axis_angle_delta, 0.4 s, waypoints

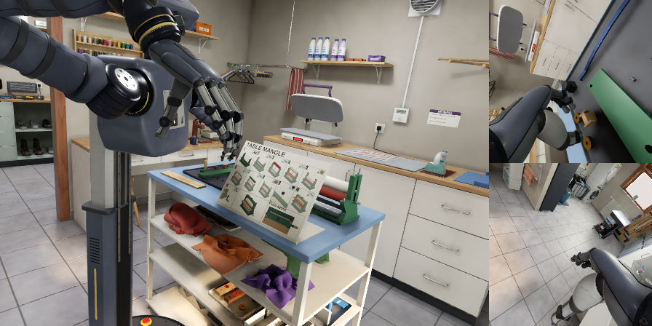R 392 -444 416, 0 0 -100, 100 0 0, 96, tips 15 -12 123, 21 106 124, 4 106 125, -13 107 122, -28 104 102. L 37 811 72, -38 21 -90, -49 -87 0, 40, tips 15 -20 124, 24 -74 125, 6 -74 125, -10 -40 66, -22 -39 60. Base. Camera 579 -872 499, -24 94 -24, 96 27 10

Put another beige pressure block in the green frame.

right position: 0.0 0.0 0.0; thumb: 0.0 0.0 0.0
left position: 0.1 0.0 -3.4; rotation: 0.90 0.42 -0.03 0.4; gripper: 3.9; thumb: 0.0 0.0 0.0; index: 0.0 0.1 0.0; middle: 0.0 0.0 0.0; ring: 0.0 0.0 -0.1; little: 0.0 0.0 0.0
base: 0.0 0.0 0.0
